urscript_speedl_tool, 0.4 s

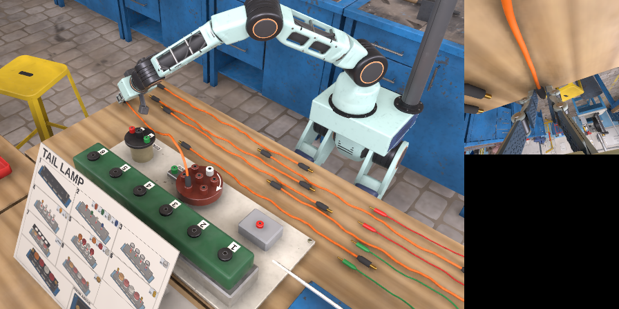R -338 881 1220, -44 70 55, -78 0 -63, 19. Base. Camera 905, 2 68 73, 100 -2 0

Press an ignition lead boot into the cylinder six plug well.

speedl(in_tool([-0.002, -0.001, -0.001, 0.01, -0.01, 0.00]), a=5)
rq_move(255)
set_base([0.000, 0.000, 0.000])
